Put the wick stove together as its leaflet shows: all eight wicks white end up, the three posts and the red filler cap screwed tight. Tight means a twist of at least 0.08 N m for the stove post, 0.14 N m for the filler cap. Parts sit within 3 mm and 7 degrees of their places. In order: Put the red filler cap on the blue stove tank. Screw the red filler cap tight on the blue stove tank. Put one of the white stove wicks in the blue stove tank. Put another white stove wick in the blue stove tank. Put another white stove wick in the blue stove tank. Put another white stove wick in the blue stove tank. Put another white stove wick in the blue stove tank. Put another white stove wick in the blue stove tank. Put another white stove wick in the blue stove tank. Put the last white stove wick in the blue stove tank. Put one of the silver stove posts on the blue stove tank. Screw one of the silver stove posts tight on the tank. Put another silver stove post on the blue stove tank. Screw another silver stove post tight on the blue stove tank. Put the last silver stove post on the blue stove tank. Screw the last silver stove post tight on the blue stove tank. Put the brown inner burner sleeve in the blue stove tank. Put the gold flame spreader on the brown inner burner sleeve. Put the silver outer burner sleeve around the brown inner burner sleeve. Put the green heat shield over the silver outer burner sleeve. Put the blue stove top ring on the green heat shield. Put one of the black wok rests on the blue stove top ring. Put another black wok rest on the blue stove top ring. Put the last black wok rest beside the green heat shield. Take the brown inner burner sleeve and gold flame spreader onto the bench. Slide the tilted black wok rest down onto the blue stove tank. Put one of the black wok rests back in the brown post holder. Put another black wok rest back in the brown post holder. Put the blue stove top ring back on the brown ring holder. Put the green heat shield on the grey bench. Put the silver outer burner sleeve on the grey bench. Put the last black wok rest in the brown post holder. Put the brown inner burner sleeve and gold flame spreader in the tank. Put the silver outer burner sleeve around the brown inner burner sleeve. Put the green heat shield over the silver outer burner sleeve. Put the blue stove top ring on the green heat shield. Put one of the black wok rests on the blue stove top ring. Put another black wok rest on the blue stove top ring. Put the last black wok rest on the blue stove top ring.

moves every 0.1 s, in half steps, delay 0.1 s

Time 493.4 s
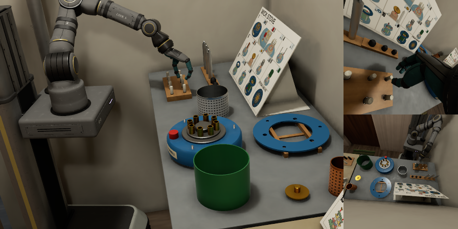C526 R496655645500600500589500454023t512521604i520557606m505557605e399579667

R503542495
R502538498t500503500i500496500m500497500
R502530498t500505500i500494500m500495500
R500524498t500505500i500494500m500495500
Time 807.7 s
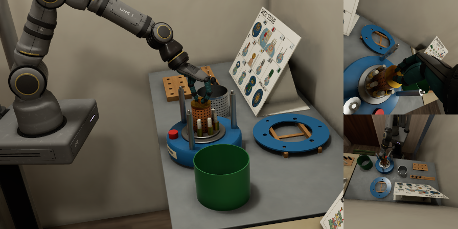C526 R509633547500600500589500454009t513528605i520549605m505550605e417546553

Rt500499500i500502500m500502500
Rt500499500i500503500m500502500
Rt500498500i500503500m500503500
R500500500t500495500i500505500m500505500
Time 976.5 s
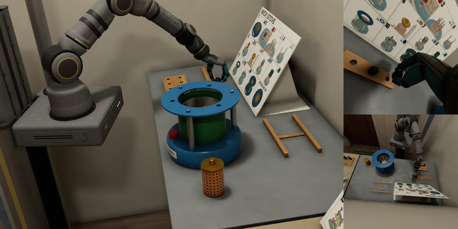C526 R529660639500600500599500487016t512524604i520552606m505554605e452567600

R502500498
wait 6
R500498498
hold
hold
R498502498
R496506499
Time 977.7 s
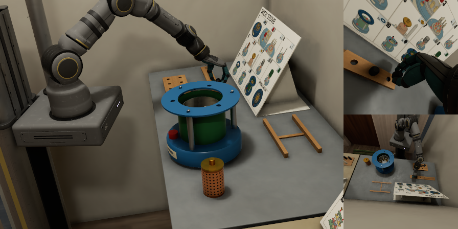C526 R529660639500600500599500487016t512524604i520552606m505554605e452567600

R496512499
R498514498
R500518498
R500520498
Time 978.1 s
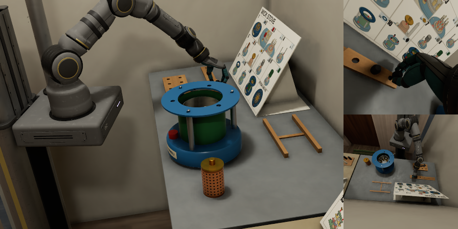C526 R528663639500600500599500487016t512524604i520552606m505554605e452568601

R500520498
R500518498
R500516498
R500514498
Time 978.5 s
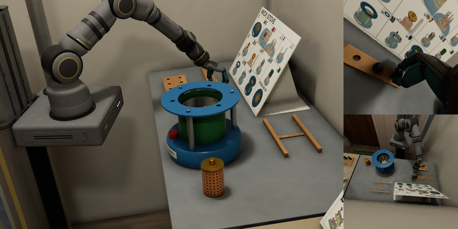C526 R528666639500600500599500487016t512524604i520552606m505554605e453570602

hold
hold
hold
R500504498t501511498i499494498m500495498
R500508498t500504499i500498499m500498499
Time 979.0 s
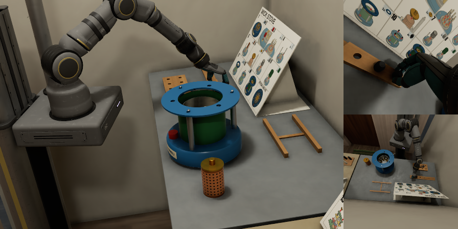C526 R528668639500600500599500487016t512524604i520552606m505554605e453571603

R500508498t500499500i500501500m500501500
Ri500502500
Rt500498500i500502500m500502500
Rt500498500i500502500m500503500
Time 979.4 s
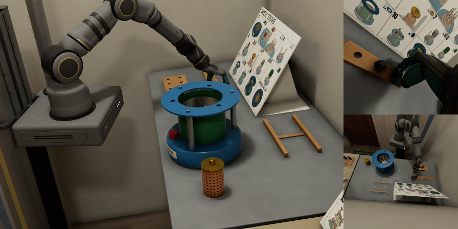C526 R528669639500600500599500487020t512522605i520554606m505555606e453572604

Rt500495500i499506500m500506500
Ri499508500
Rt501498500i500506500
hold
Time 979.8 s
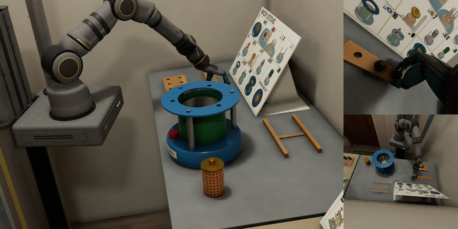C526 R528669639500600500599500487030t512518605i520560606m505561606e453572604

hold
R500484498i500499500
R500466498500498500500t500499500i500501500m500501500
R496448493500496500500t500493500i500506499m500507499
R492442483500492500500t500487500i500512499m500512499
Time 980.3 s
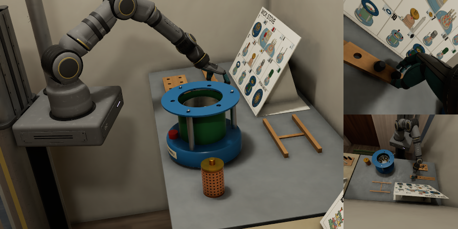C526 R528667639500600500599500487031t513518605i520562606m505562606e453571603

R485446464500486502500
R475454448501478504500m500506500
R465456430501470506500
R459452419500464508500t500499500
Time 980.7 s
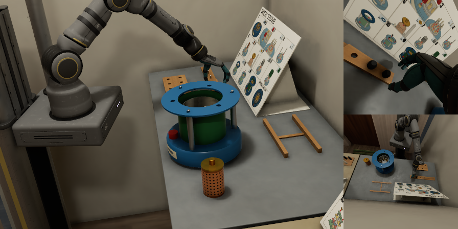C526 R526658634499600500600501495054t513506605i520573605m505573605e449562597

R453448410500460508500
R452446406498458509500
R450446404498458509500
R450444404498458509500
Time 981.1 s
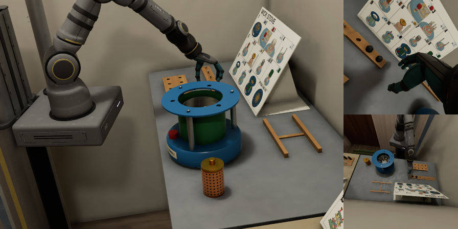C526 R518649620495600499598505518056t513505605i520573605m505573605e443551582

R447444403498458509500
R447444403498456509500e434476407
R446446405496456509500e430480427
R447446409498458509500e429484441
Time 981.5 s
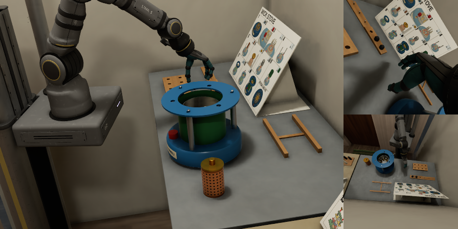C526 R508640602491600495590510542056t513505605i520573605m505573605e433544563

R447448409496458509500
R447448409498460509500
R452450416497462507500
R456454425497466507500
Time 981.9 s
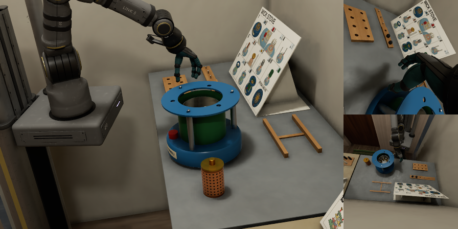C526 R499631586489599490576515563056t513505605i520573605m505573605e420542554

R463462438497472505500
R469470449497478505500
R481480467498486502500
hold
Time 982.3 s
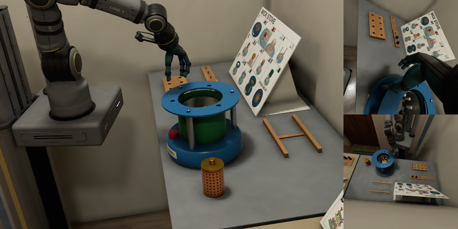C526 R492624575489598486564518575056t513505605i520573605m505573605e411543546

hold
hold
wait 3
R502500500
hold
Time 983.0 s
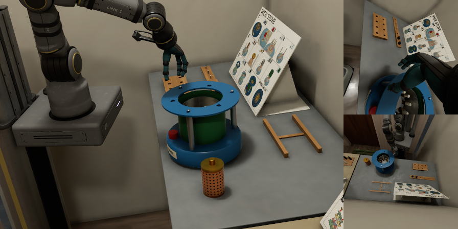C526 R491623573489598485561519577056t513505605i520573605m505573605e410544545

hold
hold
B503499500
B513497500
B527493500
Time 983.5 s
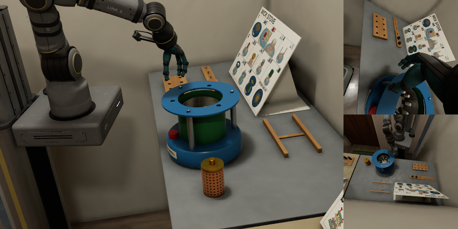C526 R491623573489598485561519577056t513505605i520573605m505573605e411544545

R507502496500500502500 B542489500
B553485500
R504502497 B559484501
B559484501
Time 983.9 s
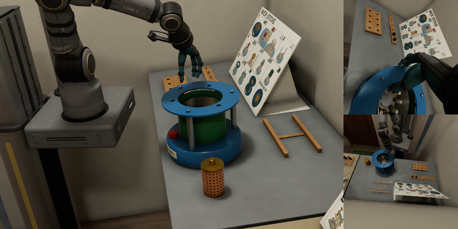C526 R505623567488598485561519577056t513505605i520573605m505573605e425544539

B555485500
B546487500
B533491500
B518495500
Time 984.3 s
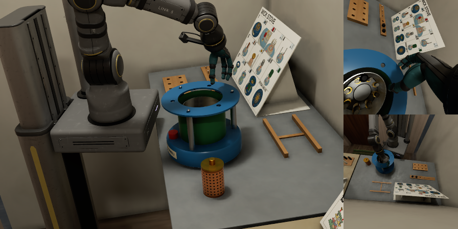C526 R527623558488598485561519577056t513505605i520573605m505573605e446544530

hold
hold
R498498500
hold
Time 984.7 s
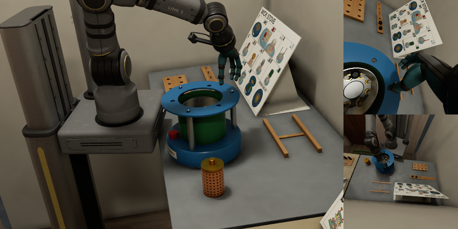C526 R530623556488598485561519577056t513505605i520573605m505573605e451544528

hold
hold
R489496486500494500500
R476492472498488502500
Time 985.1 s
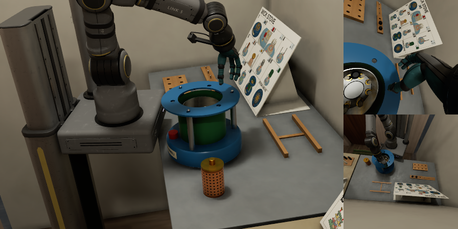C526 R530623556488598485561519577056t513505605i520573605m505573605e451544528

R460488453496482503500
R449484441496476503500
R438482427495470503500
R428480417495466503500
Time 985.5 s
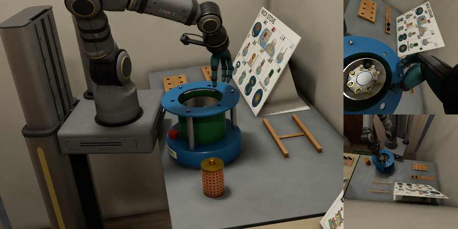C526 R523621548489598482551521583056t513505605i520573605m505573605e445546524

R425480413493464506500
R428482419493466506500e440528475
R439488429493470506500e450522486
R449494441495476503500e460518492
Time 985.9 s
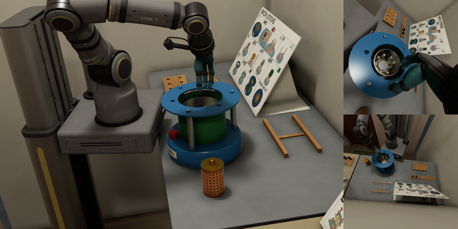C526 R511617533492597477533525591056t513505605i520573605m505573605e433551517

R465502458496482503500
R478510474
R489510488498494502500
R497508495
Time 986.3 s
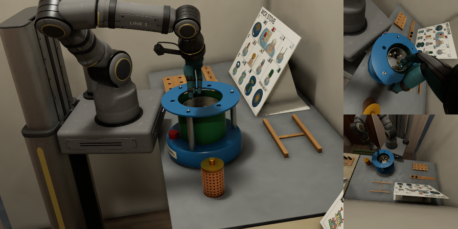C526 R504618526494596474523527594056t513505605i520573605m505573605e427554515

R500504498
hold
hold
hold
R500512500
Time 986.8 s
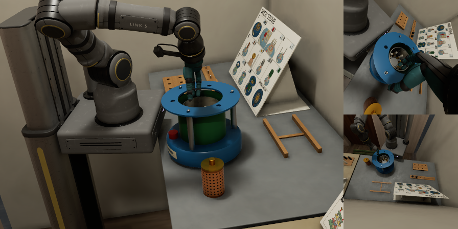C526 R504619525493596473522527594056t513505605i520573605m505573605e427554515

R500524500
R500538500
R500542500
R500544500
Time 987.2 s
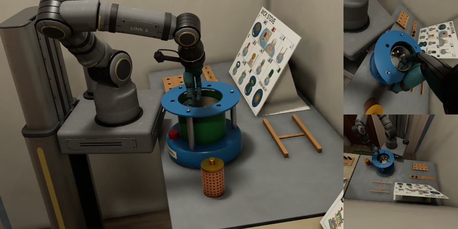C526 R504623525493596474522527594056t513505605i520573605m505573605e428555515

R500540500t500502500i500496500m500497500
R502532500500500498500t500504500i500494500m500495500
R502522500t500504500m500495500
R502512500t500504500
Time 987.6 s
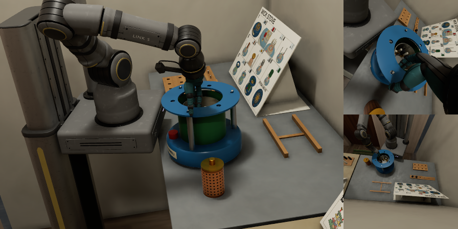C526 R504630526494596473522527594050t513507605i520570605m505570605e429555513

Rt500502500m500499500
Rt500507500i499496500m500497500
R500500500t500501500i500498500m500498500
Rt500499500i500495500m500495500
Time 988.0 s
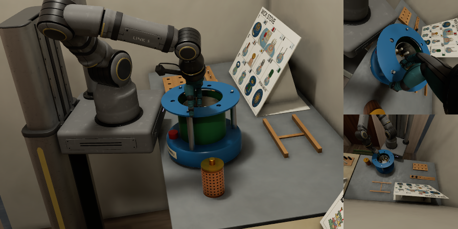C526 R504631526494596473522527594044t513510605i520567605m505567605e429555513

R500498500t500500499i500500501m501500500
Rt500507499i500498500m500498499
R502496498t501513499i499495500m500496499
R502496498t501515499i499493499m500494499
hold
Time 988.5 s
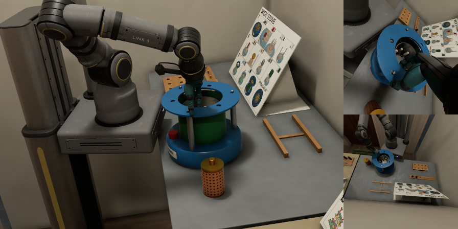C526 R504631526494596473522527594037t513516604i520566606m505565605e429555513

Rt501513498i500490499m500492499
Ri500490498
hold
hold
hold
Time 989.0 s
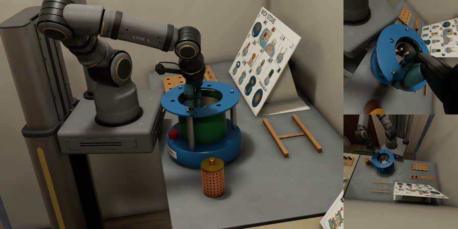C526 R504631526494596473522528593035t513516605i520565605m506564605e429555513

R500496500
R500494500
R500492498
R502490498
hold
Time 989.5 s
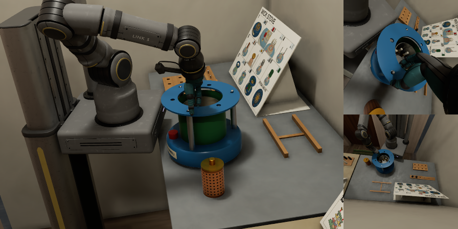C526 R504630526494596473522528593035t513516605i520565605m506563605e429555514

R500492500
R500494500
hold
hold
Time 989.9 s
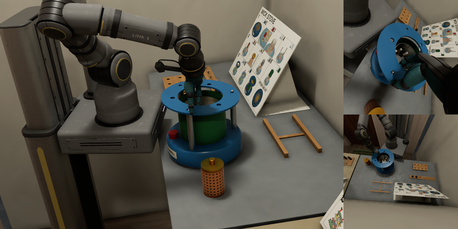C526 R504629526494596473522528593035t513516605i520565605m506563605e429555514

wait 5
R500496498502500498500
R500496498501500496500
R500494500501500494500
R500496500501498494500
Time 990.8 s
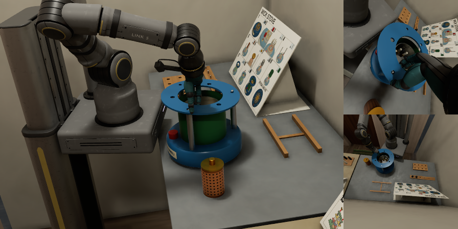C526 R504629526495596472523528593035t513516605i520565605m506563606e428555514

R500496500501500494500
R500496500501500494500
R500494500501500494500
hold
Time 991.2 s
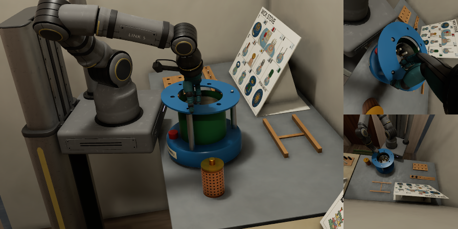C526 R504628526498596472524528593035t513516605i520565605m506564606e426556514

R500496500501500496500t502513497i499492499m499492497
hold
hold
R500498500
